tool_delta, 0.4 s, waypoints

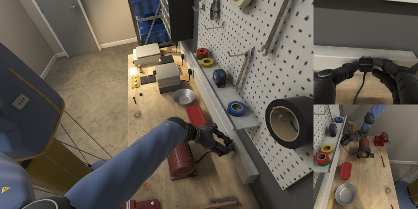R 228 721 389, 79 61 8, 11 -2 -99, 31, tips 0 -27 176, 15 26 177, -15 27 178. Camera 885, -11 72 68, 99 15 0

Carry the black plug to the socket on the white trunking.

R494500502500498500485t500507498i500495499m500493498
